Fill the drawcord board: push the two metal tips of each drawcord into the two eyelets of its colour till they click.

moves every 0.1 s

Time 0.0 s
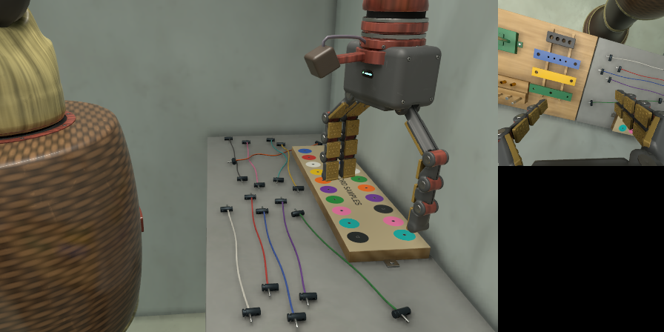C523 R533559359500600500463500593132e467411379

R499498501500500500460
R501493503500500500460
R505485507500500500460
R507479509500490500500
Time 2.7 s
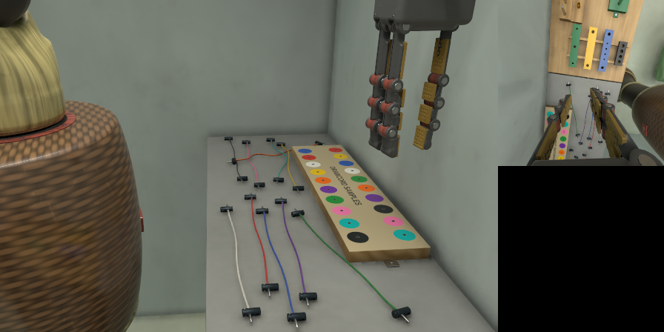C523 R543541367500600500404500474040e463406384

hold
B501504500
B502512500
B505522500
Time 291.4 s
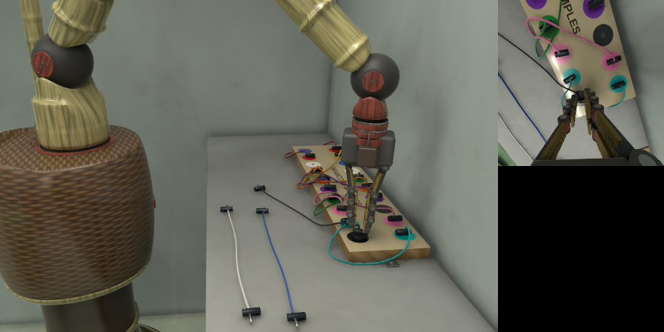C523 R553606433501600499596499473014e474474463

R493517503
hold
R493516503
hold
hold
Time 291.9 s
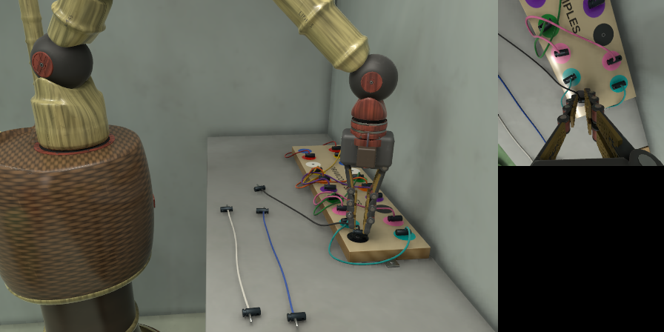C523 R553606433501600499596498473014e474474463

R492520503
R491523504
R491523504
R499499500500500500500
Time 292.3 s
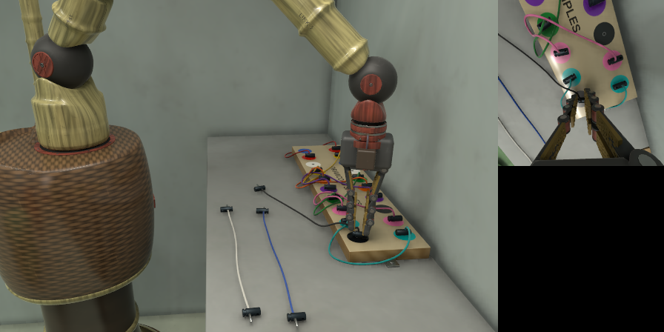C523 R553607433501600498596498473014e474474463

hold
hold
hold
hold
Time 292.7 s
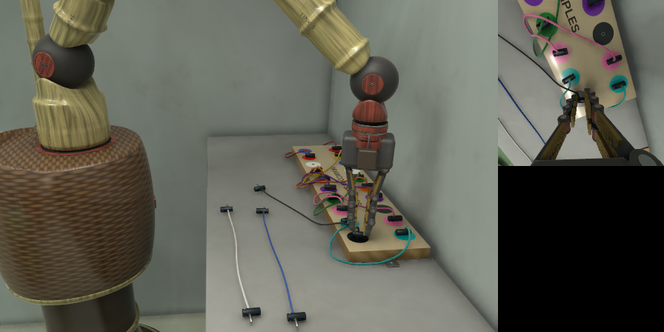C523 R553607433501600498596498473014e474474463

R496499501501500500500
R496498502502501501526
R496489502
R496478504501498500500
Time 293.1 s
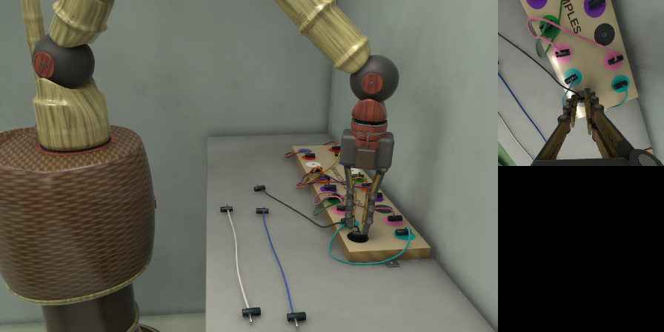C523 R552605433500600500596500473014e473474462

R489466513500484500500
R480463524500468500500
R474469532500455500500
R471479534500448500500
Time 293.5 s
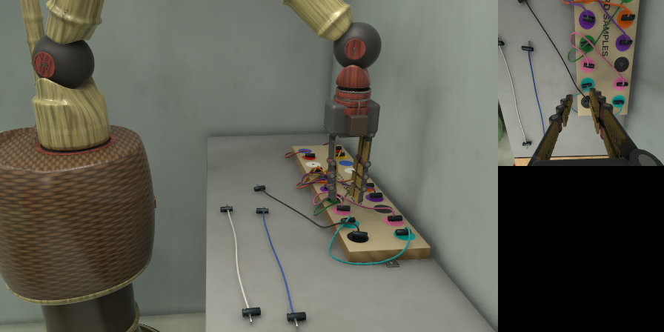C523 R545593443501600500598499519040e465462468

R471489533500445501500
R474493530500445501500
R475496528500445501500
R475496527500445501500
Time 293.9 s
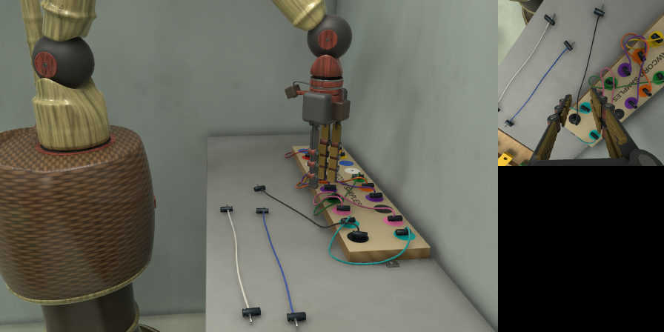C523 R535591455500600500558500582040e457455475

R476496526500445500500
R477497525501445500500
R479498525501445501500
R481498525500445501500
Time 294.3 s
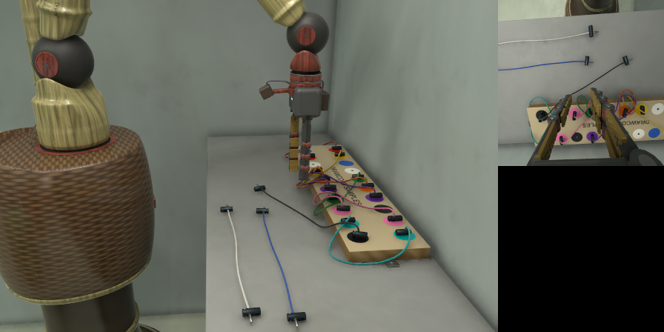C523 R526590465500600500485500599040e451451480

R481499525500445500500
R480500525500446500500
R480500526500446500500
R481500528500445500500
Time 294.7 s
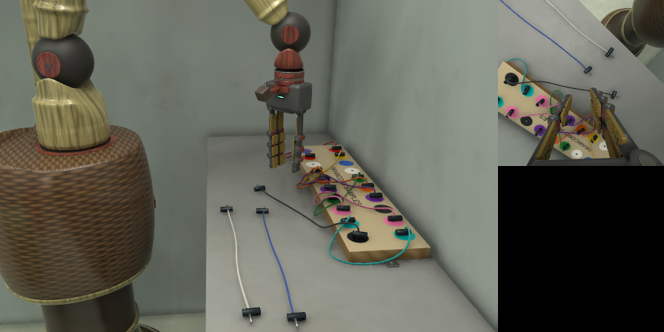C523 R519591475501600499421501561040e446448485

R481502530500445500500
R481505531500445501500
R479510533500446501500
R480514534501449500500
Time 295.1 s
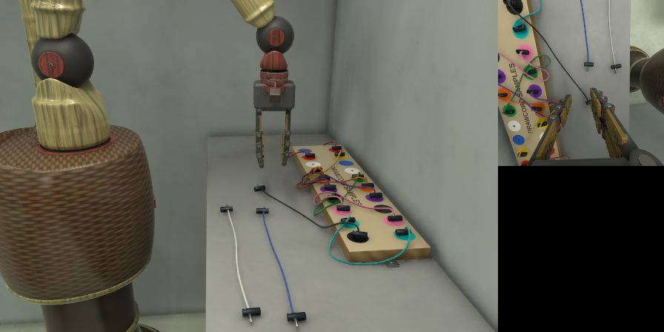C523 R512594488500600499400500490040e442447490

R480519531501459500500
R484521525501470500500
R488517517500484500500
R492512511501494500500
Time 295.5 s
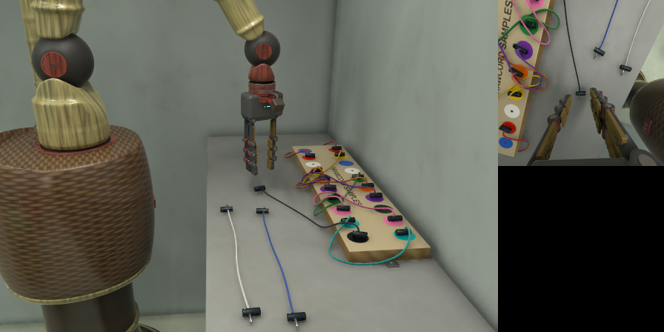C523 R507602498500600499411500455040e444449495

R495505505501499500500
hold
hold
hold
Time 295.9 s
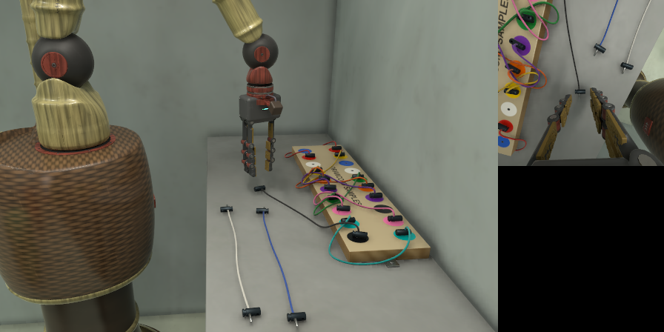C523 R506603499500600500411500455040e444449495

hold
hold
R500499499
hold
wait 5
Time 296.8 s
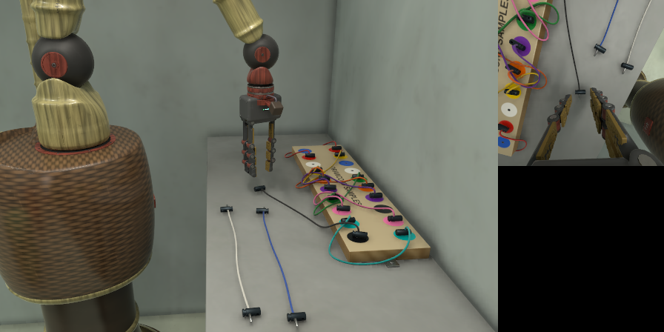C523 R506603499500600500411500455040e445449495

R502510496505502502500
R504521494510504504500
R503526494509504504500
R501521497
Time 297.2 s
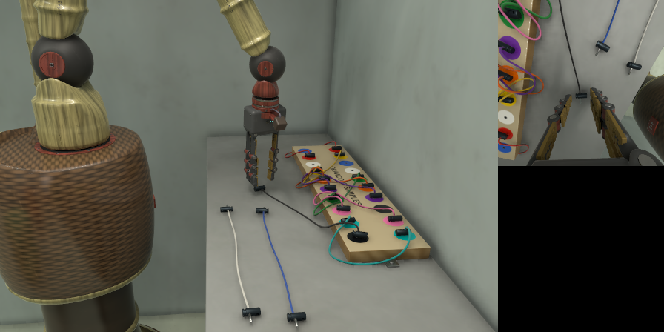C523 R508610497496599509409501459040e452454491

R498514499
R498509500
R498504500
R499501500
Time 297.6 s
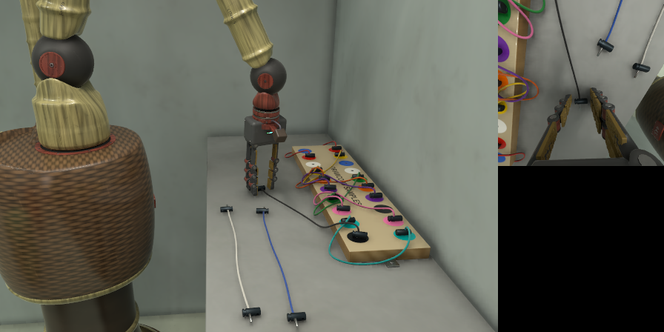C523 R507615497496599510409501459040e455457491

hold
R500498500500500500486
hold
hold
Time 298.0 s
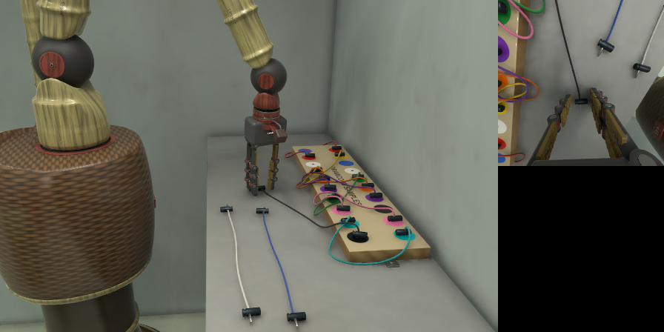C523 R507615497496599510409501459039e455457491

hold
hold
hold
R498499500499500499500
